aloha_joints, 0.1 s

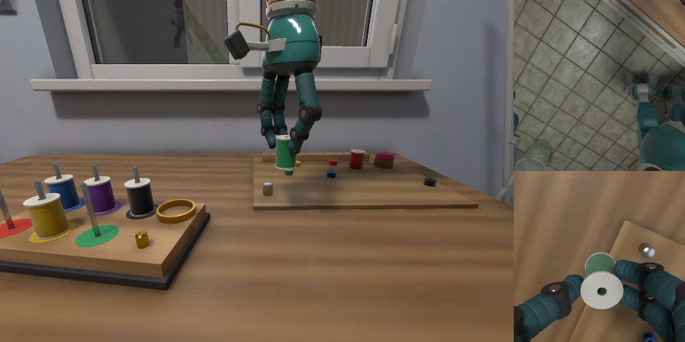R joints 104 89 -74 126 98 -84 68, 418 -268 127, 0 -1 -100, 99 -13 0, 23, tips 0 -20 146, 12 19 147, -12 20 147. L joints 29 142 20 78 -40 115 -74, 369 379 480, 0 0 -100, 0 -100 0, 126, tips 0 75 145, 12 -74 147, -12 -74 147. Torso joints 390. Base. Head -34 20. Camera 173 -52 195, 78 -53 -34, -56 -83 0
[0.502, 2.486, 0.356, 1.353, -0.694, 1.999, -1.288, 1.00, 0.000, 0.075, 0.145, 0.012, -0.074, 0.147, -0.012, -0.074, 0.147, 1.823, 1.560, -1.286, 2.197, 1.718, -1.470, 1.191, 0.18, 0.000, -0.020, 0.146, 0.012, 0.019, 0.147, -0.012, 0.020, 0.147, 0.390, 0.000, 0.000, 0.000, -0.593, 0.347]

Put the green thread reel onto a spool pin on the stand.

[0.504, 2.485, 0.356, 1.352, -0.694, 2.000, -1.288, 1.00, 0.000, 0.075, 0.145, 0.012, -0.074, 0.147, -0.012, -0.074, 0.147, 1.880, 1.393, -1.278, 2.150, 1.718, -1.508, 1.319, 0.06, 0.000, -0.009, 0.141, 0.012, 0.011, 0.144, -0.012, 0.010, 0.143, 0.389, 0.000, 0.000, 0.000, -0.591, 0.347]
